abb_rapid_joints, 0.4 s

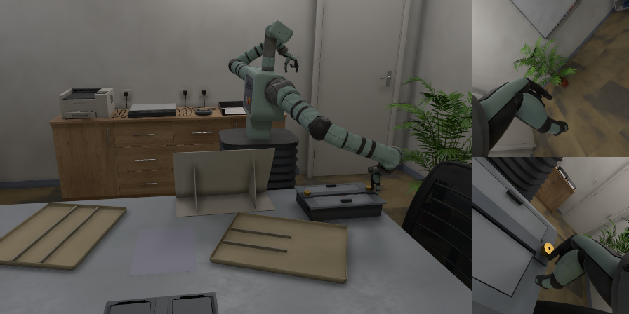R joints 22 71 -30 61 -90 94 45, 385 -505 95, 1 0 -100, 11 99 0, 23, tips 12 14 104, 12 62 105, 5 37 62. L joints -59 81 97 121 137 -100 46, 264 462 489, 0 0 -100, -100 1 0, 34, tips 12 -7 105, 12 -72 105, 5 -37 62. Torso joints 297. Base. Camera -380 -1950 742, 12 94 -31, 99 -12 0
T_ROB_R: MoveAbsJ [22.3,71.1,-30.4,61.1,-90.3,93.8,44.8], vmax, fine, tool0;
T_ROB_R: g_MoveTo 23.1;
T_ROB_R: Set_thumb [12.2,13.8,104.3];
T_ROB_R: Set_index [11.5,62.4,105.4];
T_ROB_R: Set_middle [5.3,36.6,62.2];
T_ROB_L: MoveAbsJ [-59.3,80.8,97.1,121.0,136.9,-100.4,45.8], vmax, fine, tool0;
T_ROB_L: g_MoveTo 34.2;
T_ROB_L: Set_thumb [12.4,-7.4,104.6];
T_ROB_L: Set_index [12.2,-71.7,105.3];
T_ROB_L: Set_middle [5.2,-36.6,62.0];
Set_torso [297.4];
Set_base [0.0,0.0,0.0];

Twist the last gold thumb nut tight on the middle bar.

T_ROB_R: MoveAbsJ [14.8,74.0,-27.0,70.0,-87.5,89.1,49.1], vmax, fine, tool0;
T_ROB_R: g_MoveTo 21.7;
T_ROB_R: Set_thumb [11.7,14.1,104.3];
T_ROB_R: Set_index [13.6,61.3,105.1];
T_ROB_R: Set_middle [5.3,36.8,62.0];
T_ROB_L: MoveAbsJ [-59.3,81.0,96.9,120.9,136.8,-100.3,45.8], vmax, fine, tool0;
T_ROB_L: g_MoveTo 34.1;
T_ROB_L: Set_thumb [12.3,-6.8,104.6];
T_ROB_L: Set_index [12.2,-72.4,105.3];
T_ROB_L: Set_middle [5.2,-36.6,61.5];
Set_base [-0.1,0.0,0.0];
